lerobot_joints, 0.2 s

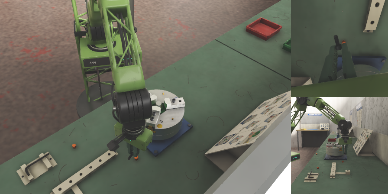R joints -3 39 87 0 54 47, 932 46 81, 1 0 -100, -69 -73 0, 12. Torso joints 567. Base. Camera 1393 -28 838, -68 16 -72, 20 98 2
{"j1.pos": -3.0, "j2.pos": 39.1, "j3.pos": 86.7, "j4.pos": -0.2, "j5.pos": 53.9, "j6.pos": 46.5, "grip.pos": 11, "t1.pos": 567.4, "forward.pos": 0.0, "left.pos": 0.0, "turn_left.pos": 0.0}

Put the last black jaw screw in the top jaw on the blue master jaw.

{"j1.pos": -3.0, "j2.pos": 37.6, "j3.pos": 84.4, "j4.pos": -0.1, "j5.pos": 57.8, "j6.pos": 46.5, "grip.pos": 0, "t1.pos": 567.2, "forward.pos": 0.1, "left.pos": -0.2, "turn_left.pos": 0.0}
